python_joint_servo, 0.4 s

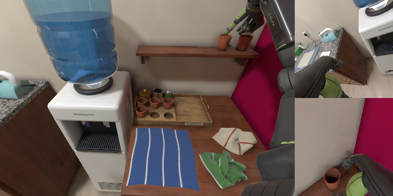R joints 109 68 -64 60 -138 92 -102, 497 -681 412, 53 0 -85, -3 -100 -1, 72, tips 15 4 125, 24 90 126, 6 90 125, -10 40 66, -21 39 60. L joints 63 62 -30 125 69 -104 47, 427 283 255, 0 0 -100, -100 0 0, 96, tips 15 12 123, 21 -106 124, 4 -106 125, -13 -107 122, -28 -104 102. Torso joints 373. Base. Head -28 38. Camera 98 -42 554, 69 -37 -62, -47 -88 0
right.servo_j([1.907, 1.183, -1.122, 1.047, -2.408, 1.614, -1.780])
right.gripper.move(0.072)
right.move_thumb(0.015, 0.004, 0.125)
right.move_index(0.024, 0.090, 0.126)
right.move_middle(0.006, 0.090, 0.125)
right.move_ring(-0.010, 0.040, 0.066)
right.move_little(-0.021, 0.039, 0.060)
left.servo_j([1.107, 1.077, -0.530, 2.189, 1.198, -1.807, 0.812])
left.gripper.move(0.096)
left.move_thumb(0.015, 0.012, 0.123)
left.move_index(0.021, -0.106, 0.124)
left.move_middle(0.004, -0.106, 0.125)
left.move_ring(-0.013, -0.107, 0.122)
left.move_little(-0.028, -0.104, 0.102)
torso.move(0.373)
base.move(0.000, 0.000, 0.000)
head.move(-0.488, 0.665)

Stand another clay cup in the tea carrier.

right.servo_j([1.914, 1.081, -1.137, 0.853, -2.447, 1.519, -1.820])
right.move_thumb(0.015, 0.003, 0.125)
right.move_ring(-0.010, 0.040, 0.065)
right.move_little(-0.022, 0.040, 0.059)
left.servo_j([1.107, 1.078, -0.529, 2.190, 1.200, -1.808, 0.813])
head.move(-0.488, 0.666)
